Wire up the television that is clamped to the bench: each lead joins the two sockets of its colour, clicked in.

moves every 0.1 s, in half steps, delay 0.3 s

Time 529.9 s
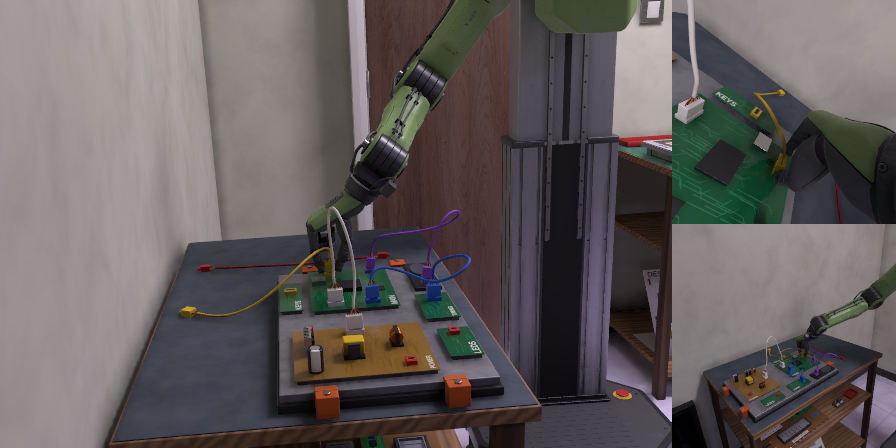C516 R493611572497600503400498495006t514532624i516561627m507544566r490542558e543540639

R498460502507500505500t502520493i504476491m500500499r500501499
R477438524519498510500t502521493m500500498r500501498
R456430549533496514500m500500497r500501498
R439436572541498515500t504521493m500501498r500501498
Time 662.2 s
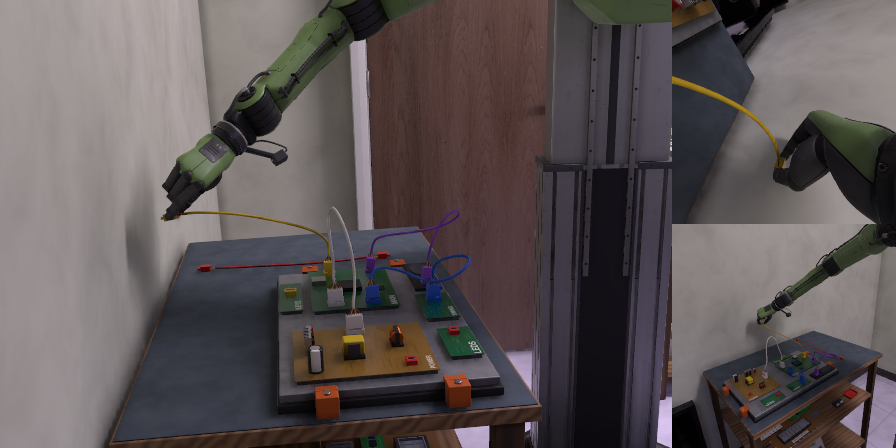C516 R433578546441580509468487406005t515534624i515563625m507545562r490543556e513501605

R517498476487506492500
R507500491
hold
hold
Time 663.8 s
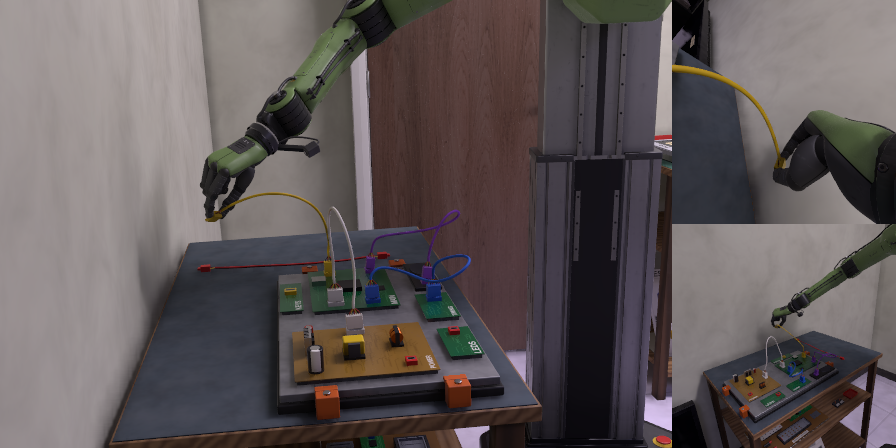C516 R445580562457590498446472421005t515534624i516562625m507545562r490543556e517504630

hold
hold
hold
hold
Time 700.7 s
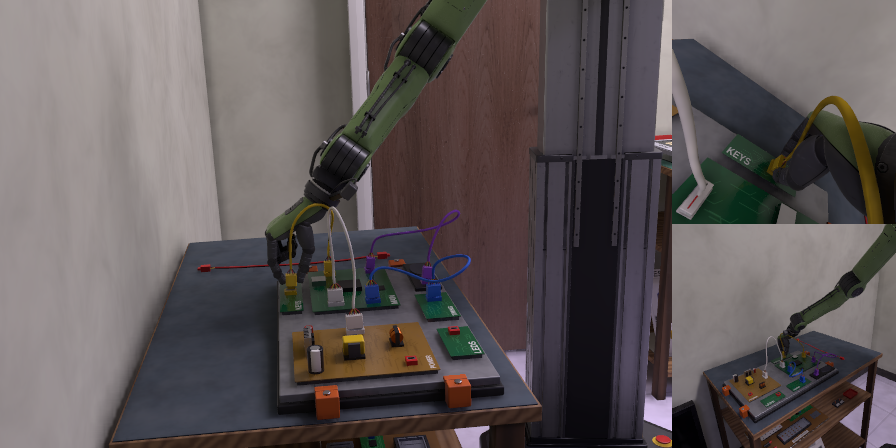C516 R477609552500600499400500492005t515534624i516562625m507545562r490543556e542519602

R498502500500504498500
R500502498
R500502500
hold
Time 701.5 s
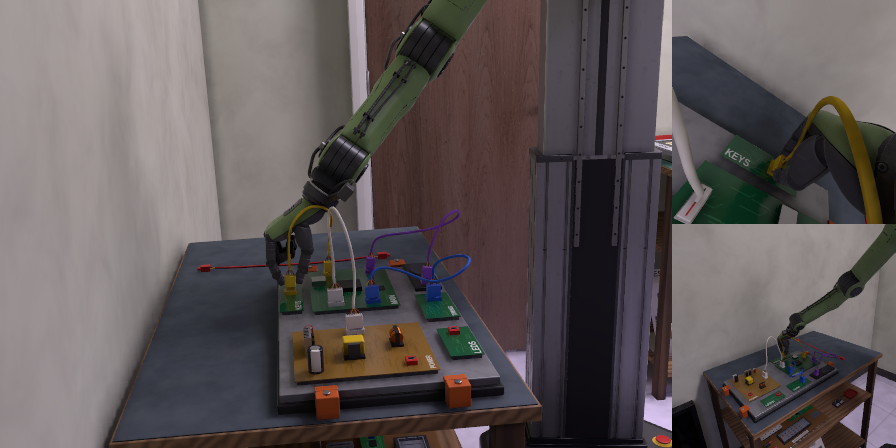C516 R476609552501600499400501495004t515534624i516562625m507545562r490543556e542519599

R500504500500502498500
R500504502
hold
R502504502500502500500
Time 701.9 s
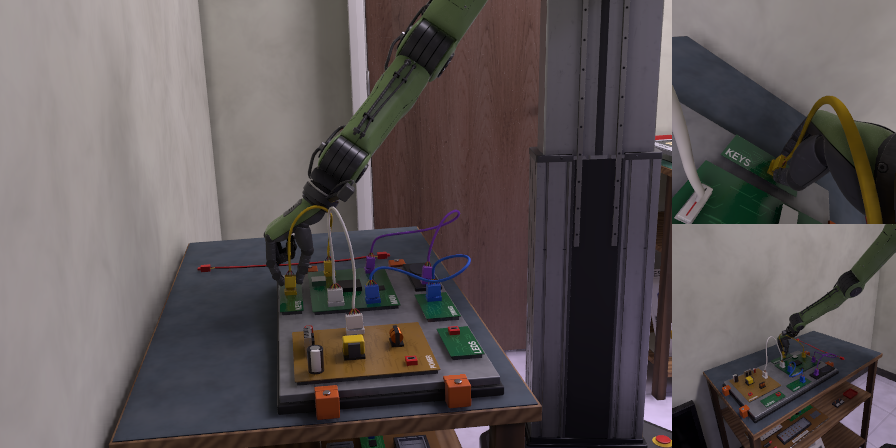C516 R476609552501600499400501495004t514534624i516562625m507545562r490543556e542519599

hold
R502504502500502498500
hold
Rt504519493i502481493
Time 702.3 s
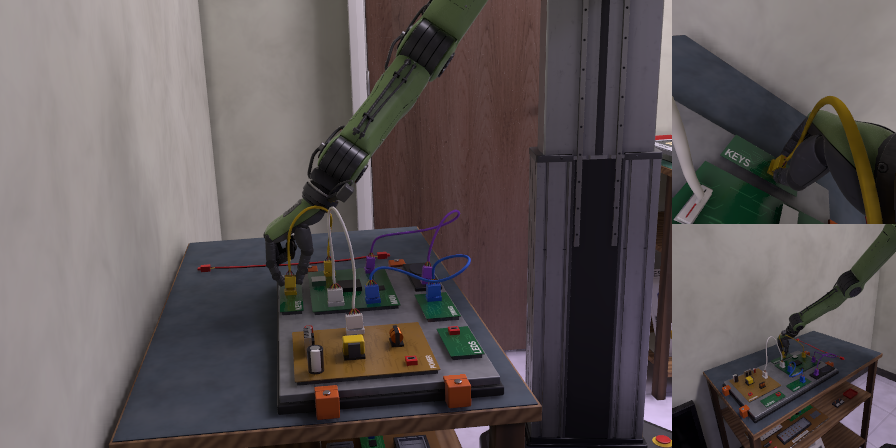C516 R476609552501600498400501497004t514534624i516562625m507545562r490543556e542519598

hold
Rt505523491i504478492m500500501
R500504500t505532485i506470486
Ri506469485
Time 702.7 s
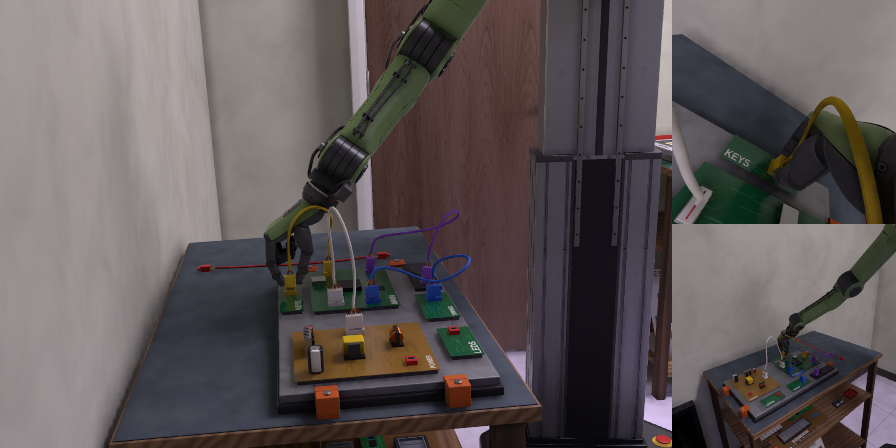C516 R476609552502600499400502498004t514534624i516562625m507545562r490543556e542519598

R500504498502498498500i505468485
Rt505532485
R500506500502502498500
R500506500500504498500
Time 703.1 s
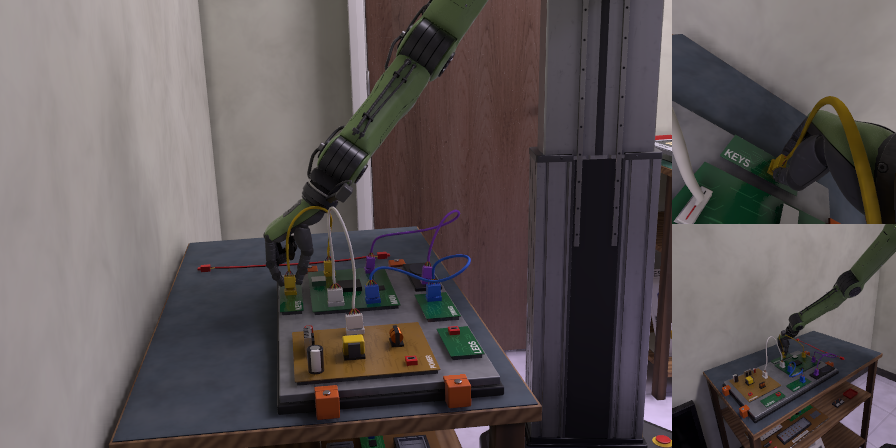C516 R476609552502600499400502498004t515535624i515562625m507545563r490543556e542519598

R500506500500504498500
R500506502502504498500
hold
R502508502500502498500
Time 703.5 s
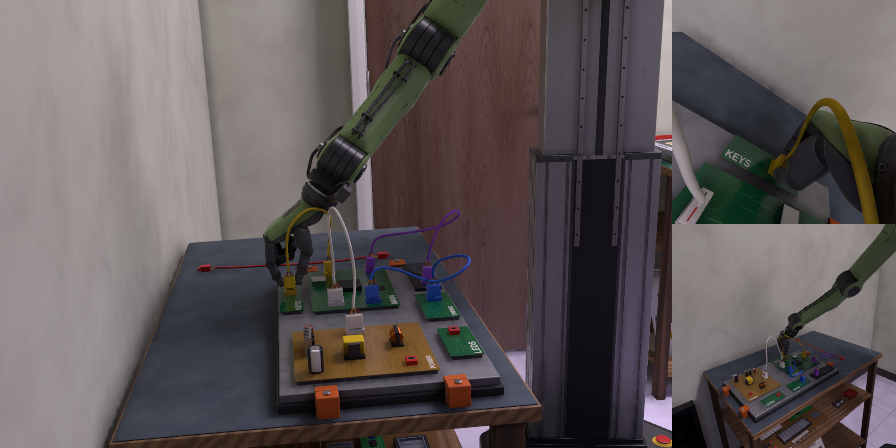C516 R476609552503600500400503499003t515535624i515562625m507545563r490543556e542518595

hold
hold
R500506502500498500500t504531486
R500504502500494500500t504530486i506469485
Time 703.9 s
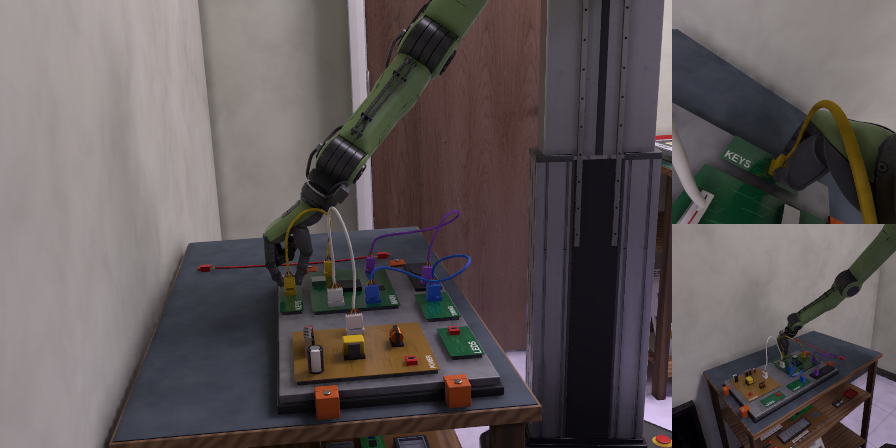C516 R476610552503600500400503500003t515535624i515562625m507545563r490543556e542518594

R498504502500494502500t505529487i506470486
R496504504500494502500
hold
R496504502
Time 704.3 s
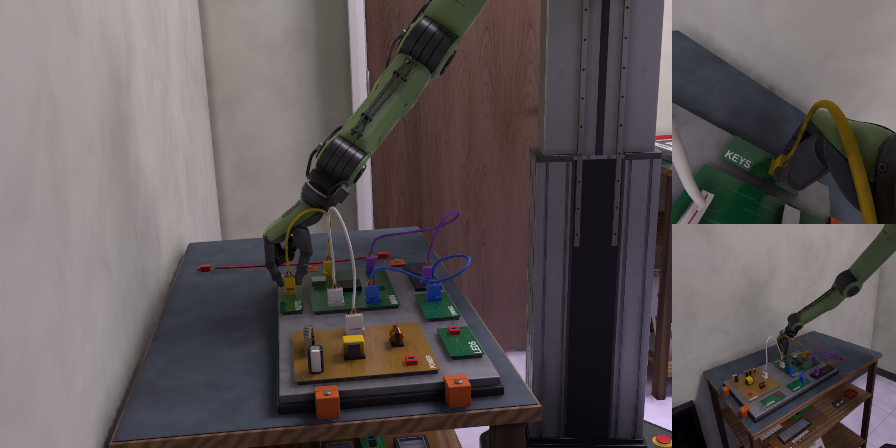C516 R476610552503600500400503499003t514535624i515562625m507545563r490543556e542518595

R494504501500496500500t504529487i505471487
hold
R496504502500502500500
R496504502500506498500
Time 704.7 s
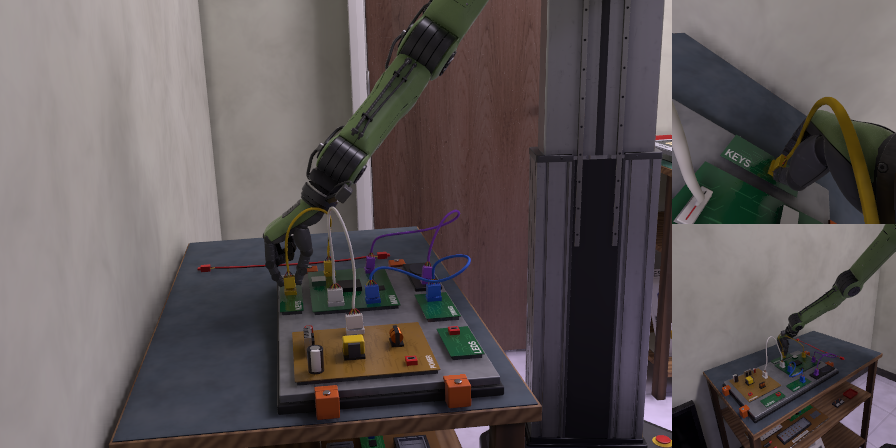C516 R476610552502600500400502496004t515535624i515562625m507545563r490543556e542518596

R498506502
hold
R500506502t506529487i503472487
R500506502502502498500
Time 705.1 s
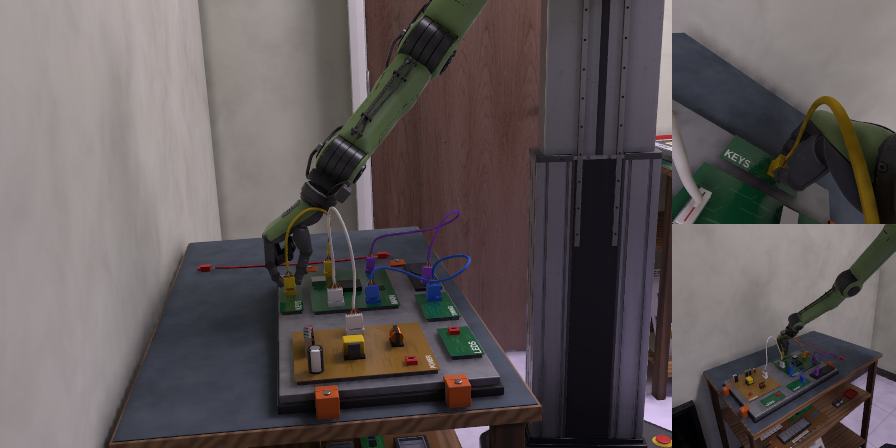C516 R476610552502600500400502498004t514534624i518562625m507545563r490543556e542518595

hold
hold
R500506502500502500500t507529488
R500504502498504500500
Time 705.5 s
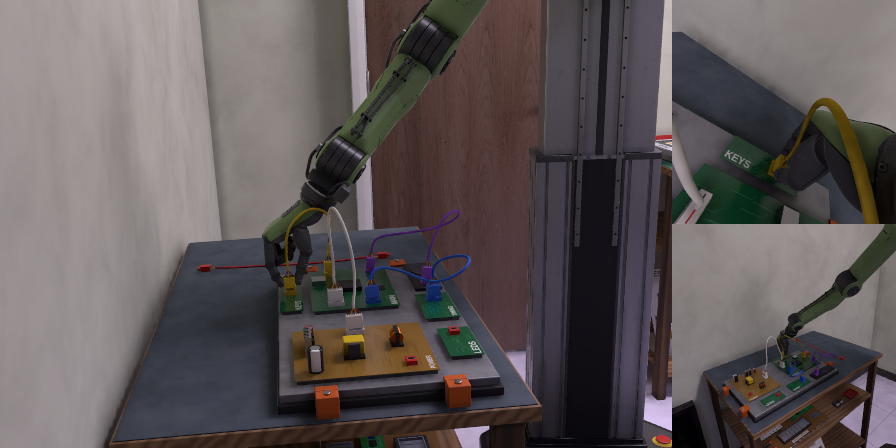C516 R476610552503600500400503498004t514535624i516562625m507545563r490543556e542518594

R500504502498506500500t507528488i504473488
R500504502498506500500
R500504500498506498500
R500504500498506498500
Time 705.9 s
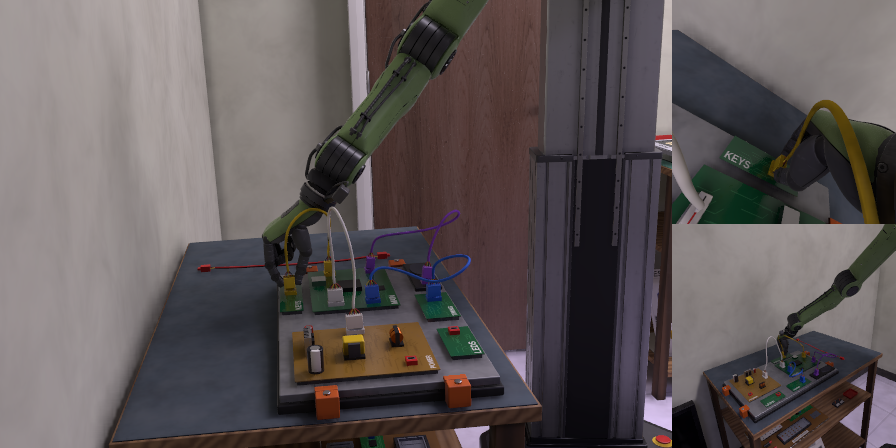C516 R476610552503600500400503500004t514535624i516562625m507545563r490543556e542518594

R500504500500508498500
R502504500500508498500
R502506500500508498500
R502506500498506498500
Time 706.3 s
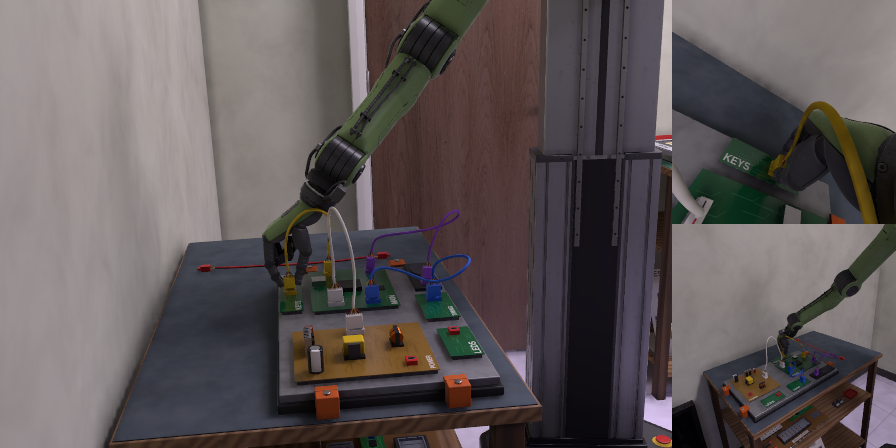C516 R476610552504600498400504505004t514535624i518562625m507545563r490543556e542517593

hold
R502506500500498500500t508527488
R502506500500494500500
R502506500500494500500
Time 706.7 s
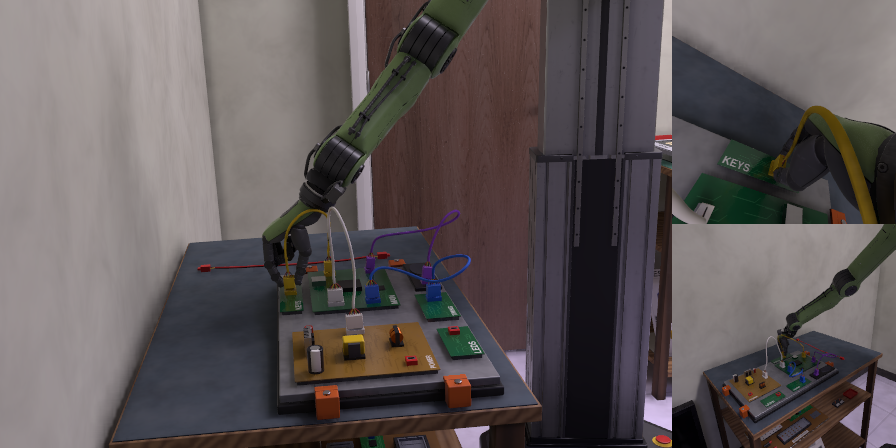C516 R476610552505600498401505510004t514535624i518562625m507545563r490543556e542517592

R502506500500496500500
R502508500
hold
hold
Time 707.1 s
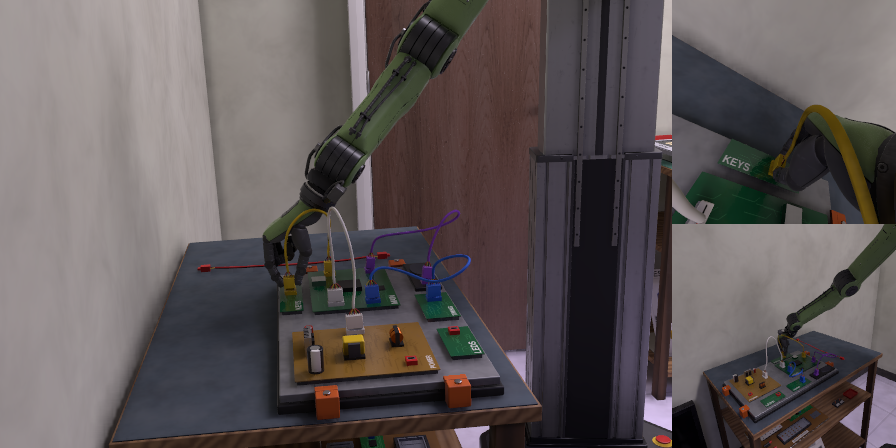C516 R476610552504600498400504508004t515535624i518562625m507545563r490543556e542517593

R502508502502498498500t507532486i504469485
R504508502t508536482i505465481
R504506502502496500500
R506506503
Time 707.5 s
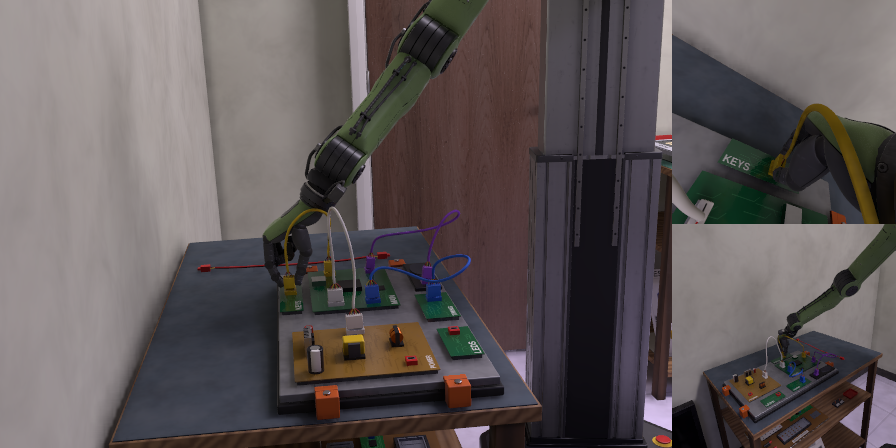C516 R476610552504600498400504507004t516535624i518562625m507545563r490543556e542517592

R506508505t507537481
R506508505502500498500
hold
R506508503
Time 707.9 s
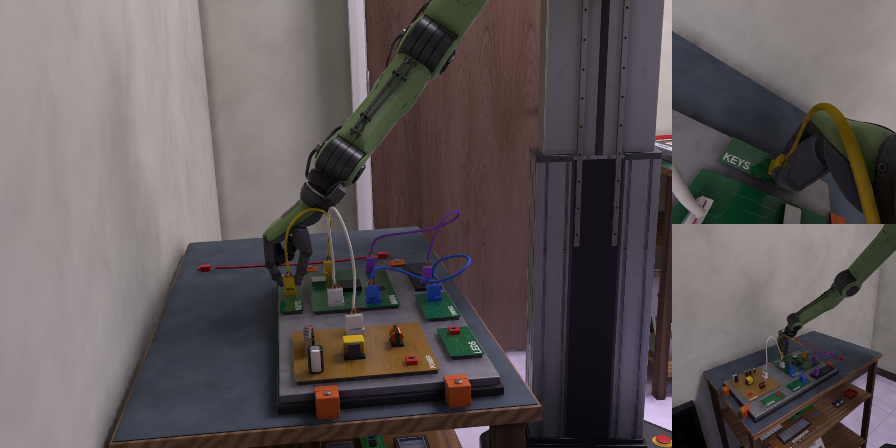C516 R476610552504600499400504505004t517535624i515562625m507545563r490543556e542518594

hold
hold
R504506502500494500500t505534483i507466482m500500499
R504506502500490502500t504531486i506468485
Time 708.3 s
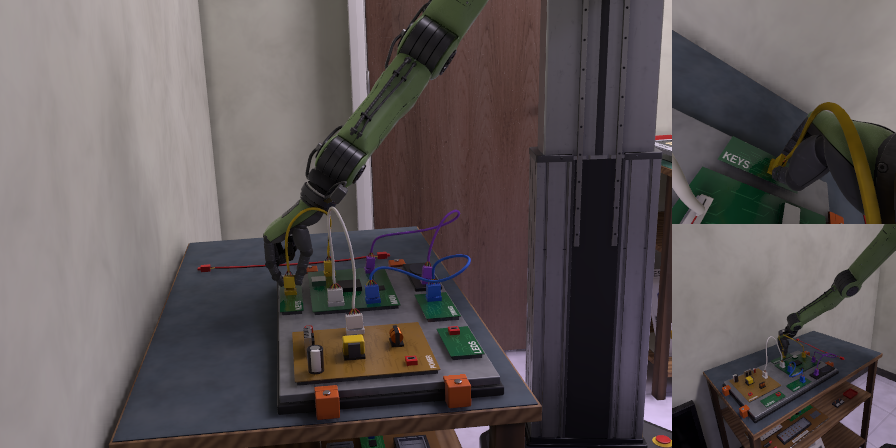C516 R476610552504600500400504505003t517535624i515562625m507545563r490543556e542518594

R504504502500488502500t504529487i506470486
R502502502500488502500t504528488i506472487
R502502502500490502500t503527489i505473488
R500502500498494502500t502526489
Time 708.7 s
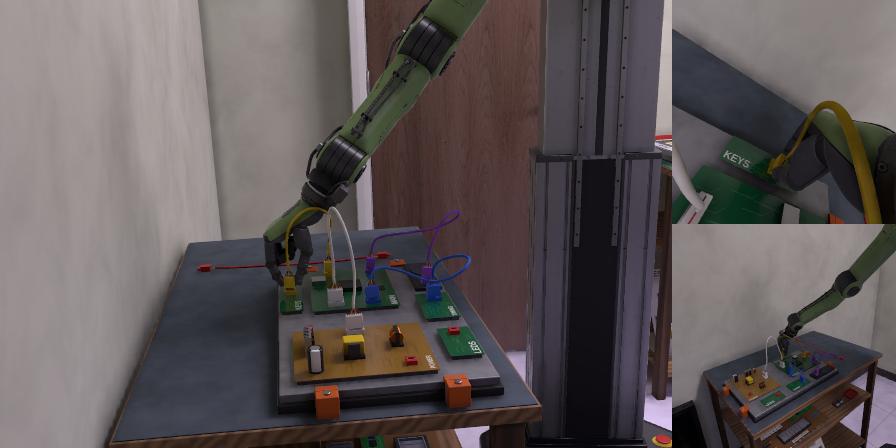C516 R476610552503600500400503500004t517535624i515562625m507545562r490543556e542519597

R500502500i505474489
R500502502500498500500t501525490
hold
Ri505475489
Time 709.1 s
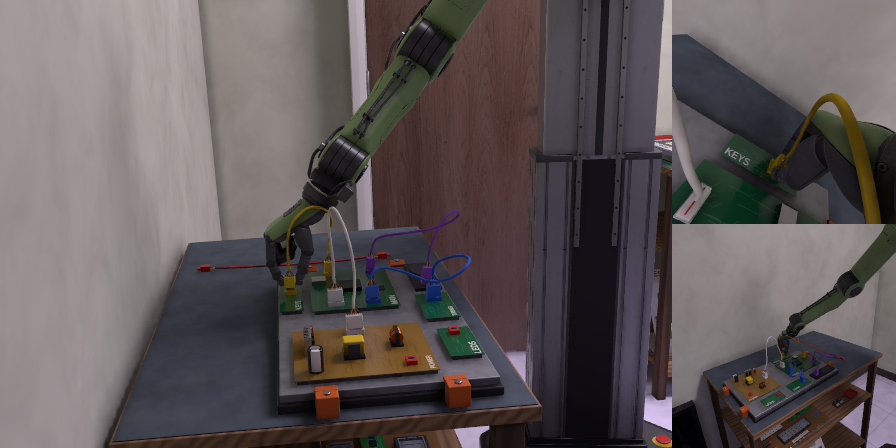C516 R476609552501600499400501495004t518535624i516562625m507545562r490543556e542519599

Rt501524491i505476490
R500498500t500522492i504478491
R500492500500498502500t500521492i504479492
R500482502500498504500
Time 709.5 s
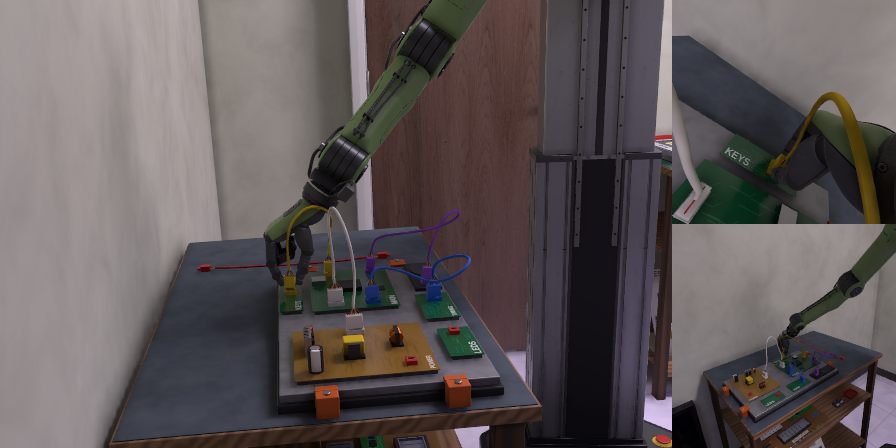C516 R476609552501600499400501494004t518534624i515562625m507545562r490543556e542519599

R500472502499498506500t500520493i503480493
R502462500499498506500t500519493
R502458500499498506500
R502464500499500506500
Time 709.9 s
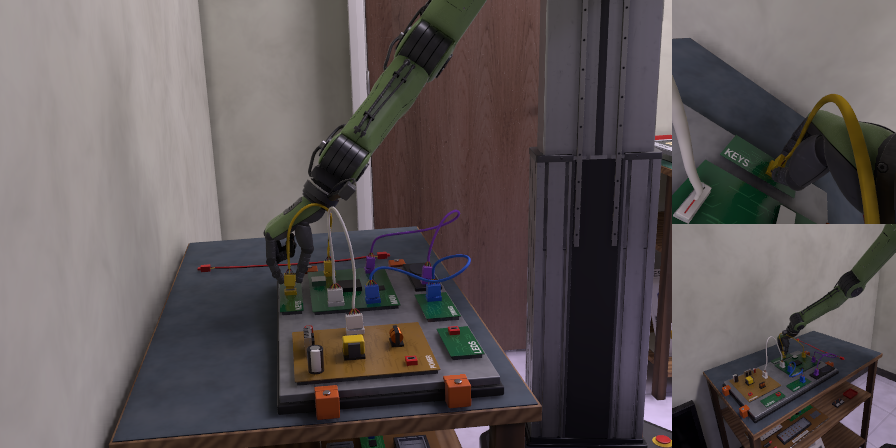C516 R476607552499600499400499493004t517534624i516562625m507545562r490543556e541519604

R502476500
R502488498500500502500
Rt501518494i503480493
hold
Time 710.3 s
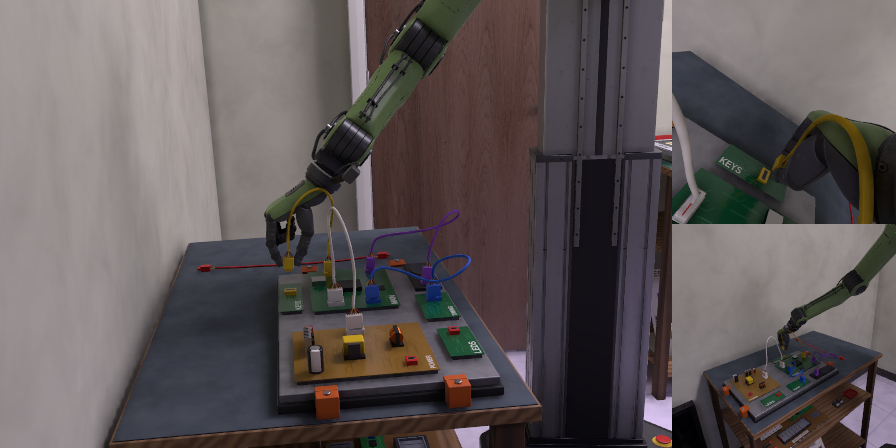C516 R476599552495600498400495492004t516534624i515562625m507545562r490543556e539518611

hold
R500506500
R500518500e500518500
R502534500e500536502
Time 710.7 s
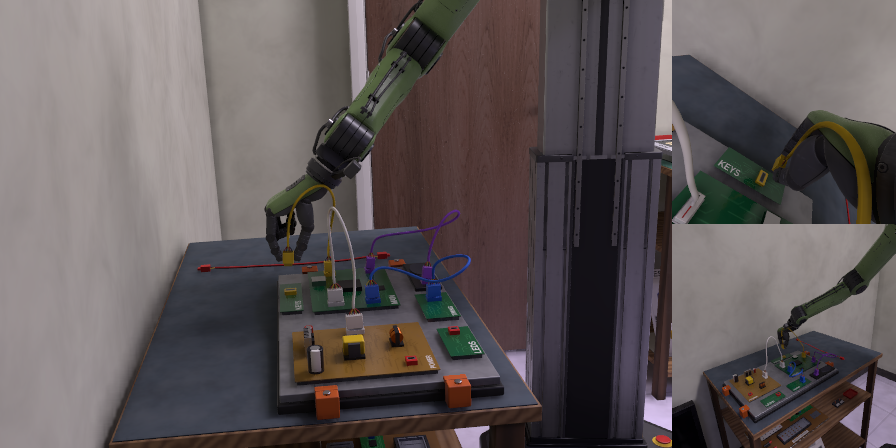C516 R476598552494600498400494492005t515534624i515562625m507545562r490543556e539518612

R502546500e500546502
R500542500e500544500
R500530500e500532500
R500512500
